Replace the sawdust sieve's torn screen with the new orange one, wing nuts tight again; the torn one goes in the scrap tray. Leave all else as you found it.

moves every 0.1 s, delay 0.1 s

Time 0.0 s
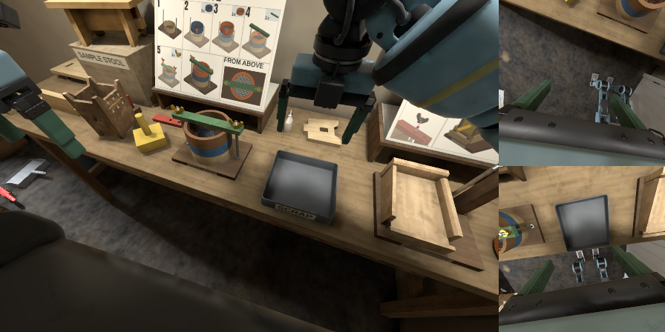C551 R530565317500600500596500472110e587542274 L423555300500600500596500472110e362511254

hold
B501502499
B502506497
B504512495
B506517493
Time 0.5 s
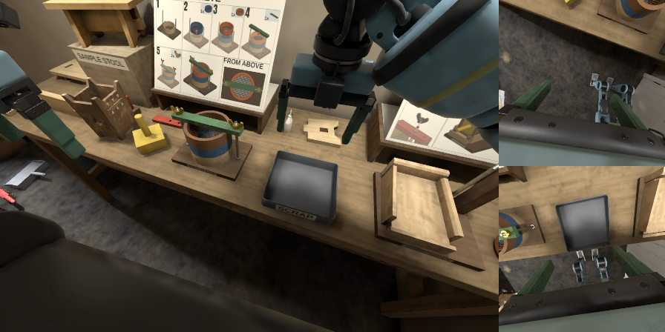C551 R530565317500600500596500472110e586542275 L423555300500600501596500472110e362511255

B508523490
B509527488
B510531487
B511533486
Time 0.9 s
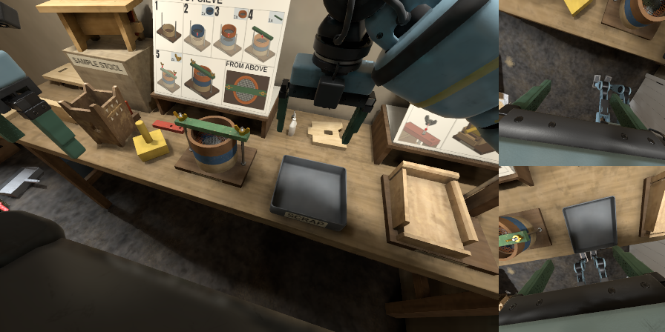C551 R530565317500600500596500472110e587542274 L423555300500600501596500472110e363511253

B512534485
B513535484
B513535485
B512533486
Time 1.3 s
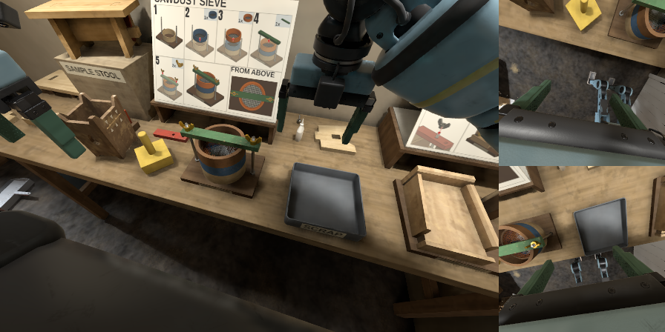C551 R530565317500600500596500472110e587542274 L423555300500600500596500472110e362511254

B510530487
B509527488
B508523489
B506518492
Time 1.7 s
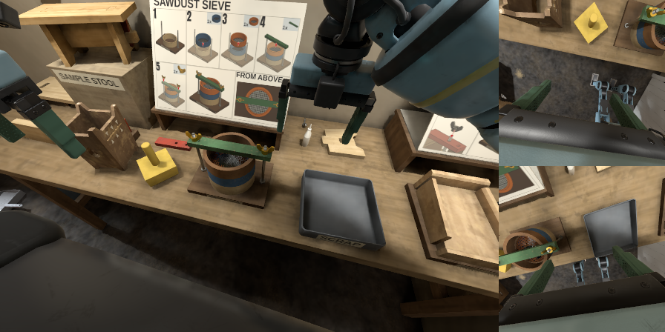C551 R530565317500600500596500472110e588542274 L423555300500600500596500472110e363511253

B504513494
B502507497
hold
hold
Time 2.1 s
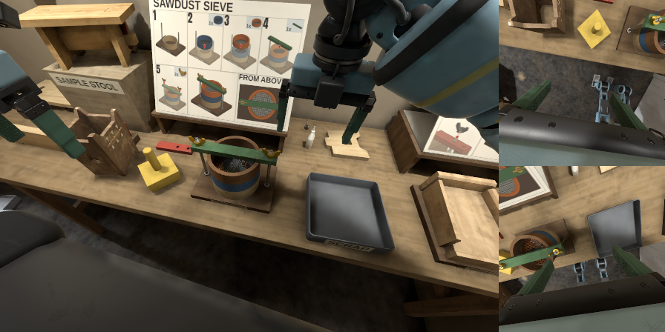C551 R530565317500600500596500472110e587542274 L424556300500600500596500472110e362511254

hold
hold
hold
L507503505500505500460
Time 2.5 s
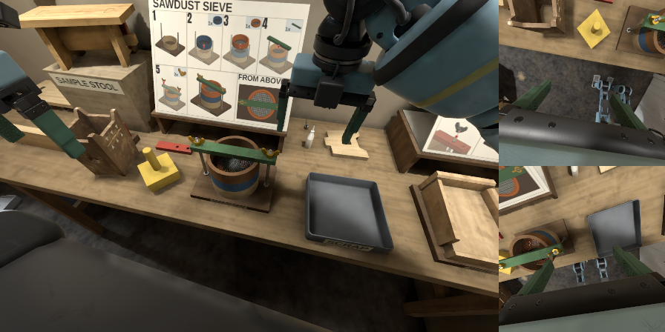C551 R530565317500600500596500472110e587542274 L423555300500600500596500472110e362511254

L515506510500510500460
L524509515500516500460
L531512520500522500460
L536515523500525500464
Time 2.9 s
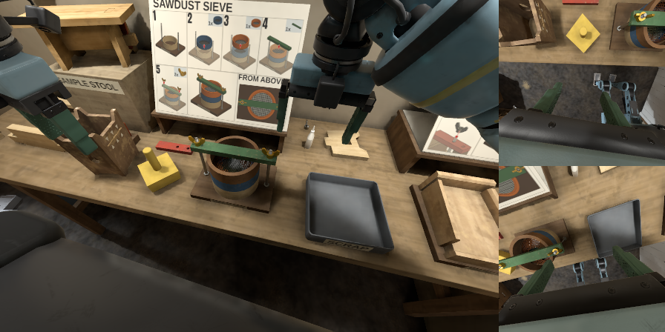C551 R530565317500600500596500472110e587542274 L429558304500600500591500458072e367505259

L539517525500526499500
L539518526500527499500
L539517526501527499500
L539516525501527499500
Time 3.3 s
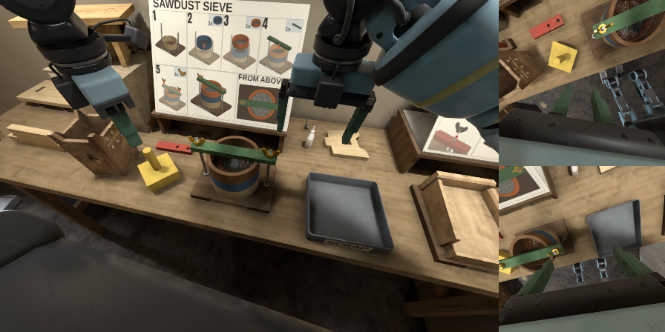C551 R530565317500600500596500472110e587542274 L448566316499600500564500423036e382495274

L539516524500527499500
L536515523500525499500e530511533
L533514522501523499500e523520532
L523510517501517500500e515521524
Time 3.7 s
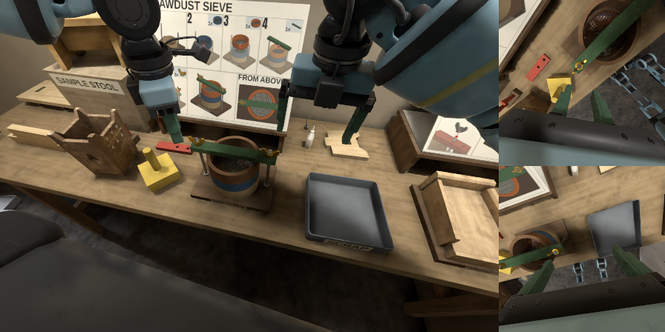C551 R530565317500600500596500472110e586542274 L464573326500600500530500405036e398496289

L514506512501510500500e508517516
L507503506501505499500e503510508
hold
L500500500500500500500
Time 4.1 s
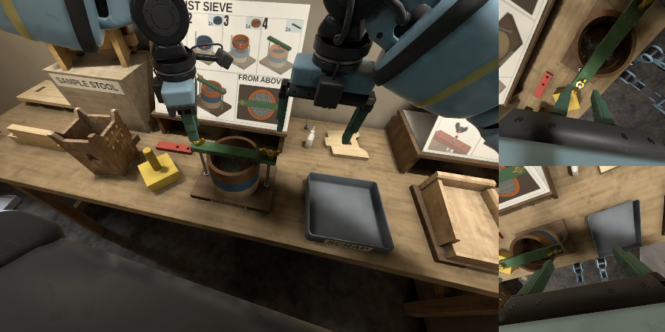C551 R530565317500600500596500472110e587542274 L470575330500600500516500401036e403503297

hold
hold
hold
L499506501
L499512502
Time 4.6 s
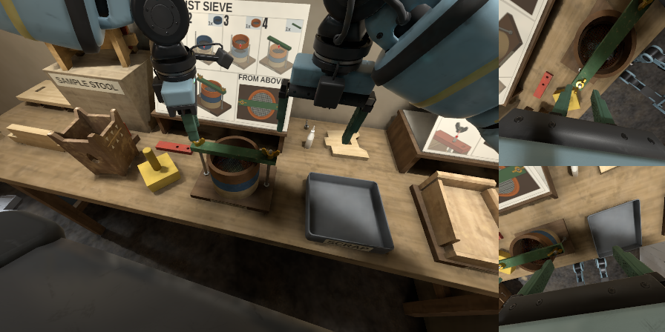C551 R530565317500600500596500472110e587542274 L470576330500600500516500401036e403503297

L499516502
L500517502
L500515500
L500510500
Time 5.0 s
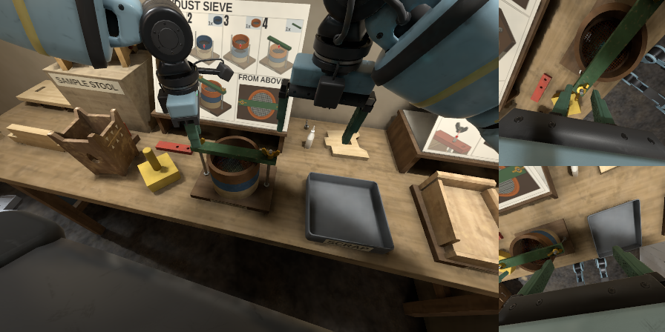C551 R530565317500600500596500472110e587542274 L470583331500600500516500401036e403505299

L499505500
hold
hold
hold
L500500500500500500464
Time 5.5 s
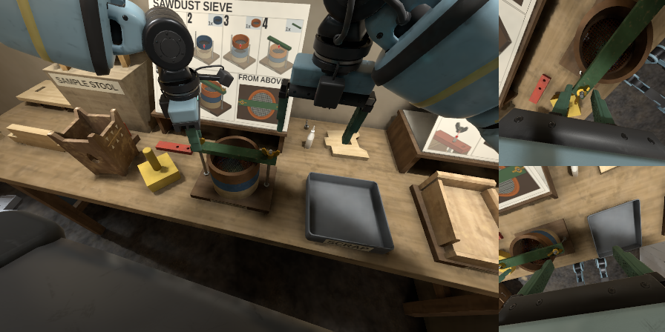C551 R530565317500600500596500472110e587542274 L470585331500600500516500401036e403506299

hold
hold
hold
hold
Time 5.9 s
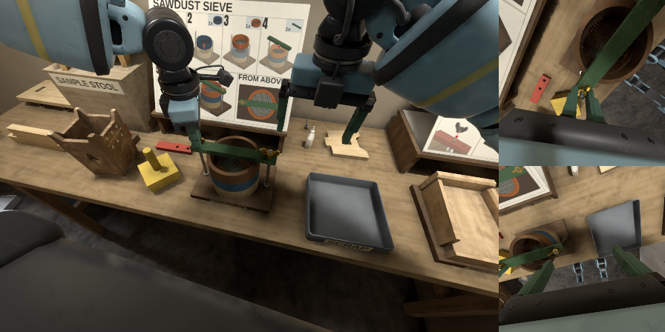C551 R530565317500600500596500472110e587542274 L469585331500600500516500401015e403506299

hold
L501500499500491500500e497507502
L500500499500475500500e496508502
L500500500500464499500
L499501500500460500500
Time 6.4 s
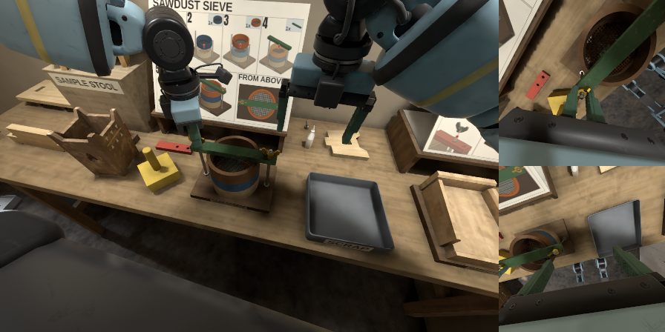C551 R530565317500600500596500472110e587541274 L470584331500600501532501405016e403508299

L499501500500459500500e498503501
L500501500500459500500
L500501500500469500500
L500501500500485500500
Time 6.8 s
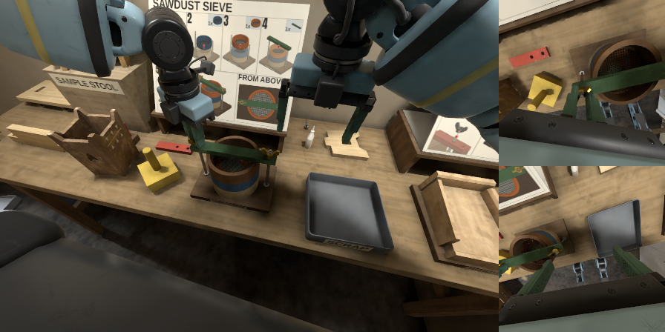C551 R530565317500600500596500472110e587542274 L470585331500600501580501441016e403508300

hold
hold
L499501500500500500533
hold
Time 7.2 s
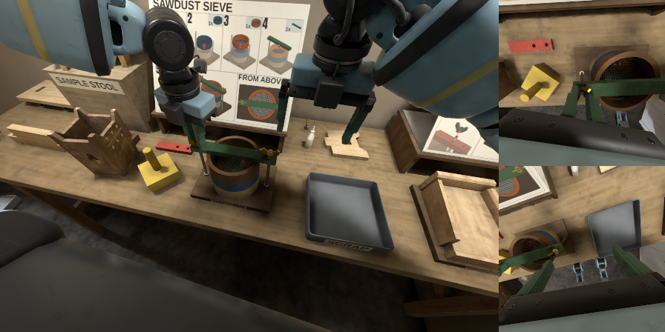C551 R530565317500600500596500472110e587542274 L470585331500600501588501452016e403507299

L500500500
hold
L501499500
L505495498
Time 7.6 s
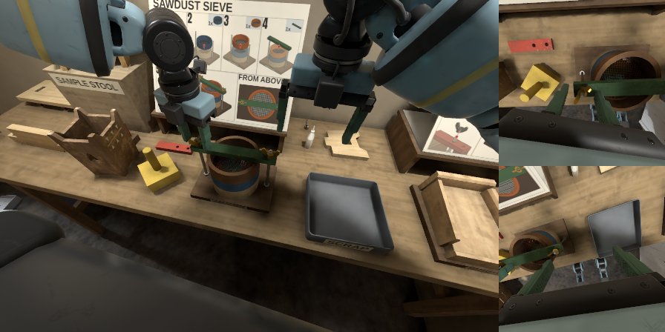C551 R530565317500600500596500472110e587542274 L470585331500600501588501452049e403507299

L508491493
L504493484
L500498478e492498495
L506500480e499499499
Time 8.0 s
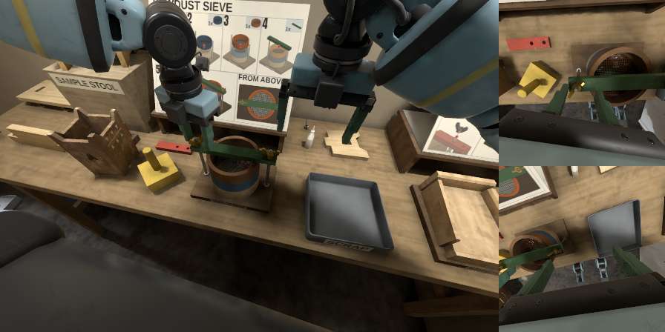C551 R530565317500600500596500472110e586542274 L472582328500600501588501452049e403505299

L516500488e508503506
L523500501e514511513
L523500513e517517516
L516500522e513514512
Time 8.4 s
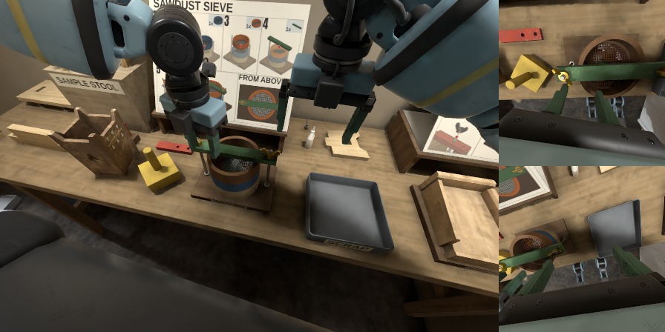C551 R530565317500600500596500472110e587542274 L477582323499600501588501452049e406507301

L506500527
L493500523
L482500514
L476500501
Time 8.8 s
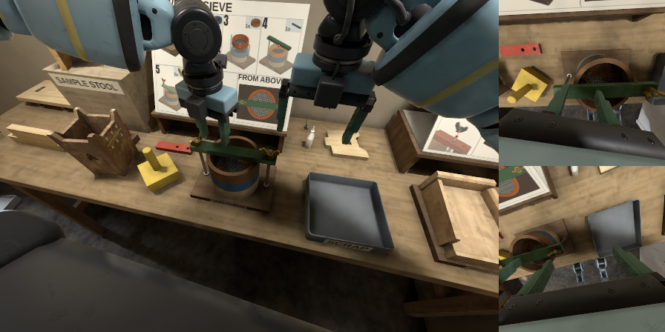C551 R530565317500600500596500472110e586541274 L480582332500600500588500452048e409511304

L476501488
L484501477
L494500472
L507499477
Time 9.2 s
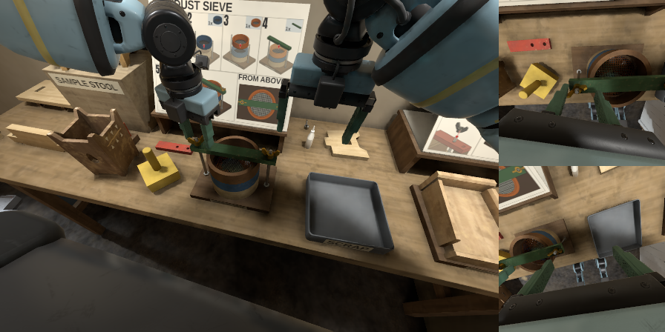C551 R530565317500600500596500472110e587542274 L471582328500600501588500452049e401511300

L518499487
L524499500e521500510
L524499513e523504512
L516500523e519503509
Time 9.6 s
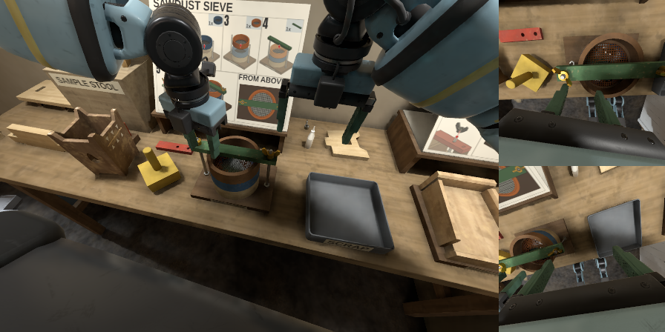C551 R530565317500600500596500472110e587542274 L477582323499600501588501452049e405510302

L506500528
L493500524
L482501514
L477500500
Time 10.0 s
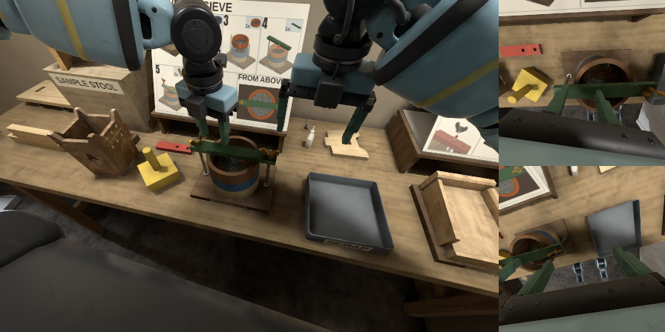C551 R530565317500600500596500472110e586541274 L480582332500600500588500452048e409511304

L477500487
L484499477
L494500472
L507500476
